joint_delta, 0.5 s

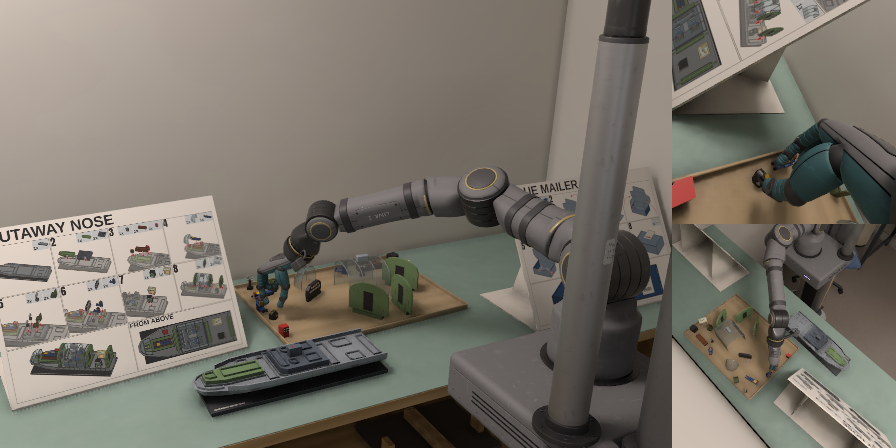R joints 1 78 61 61 99 -37 -154, 602 319 44, 0 0 -100, 81 59 0, 10, tips 13 23 104, 13 56 106, 6 36 62. Torso joints 577. Base. Camera -669 817 710, 84 -42 -34, -44 -90 2

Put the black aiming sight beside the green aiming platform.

R493524483492484524511496t500503500i500495500m500500500 B500500500
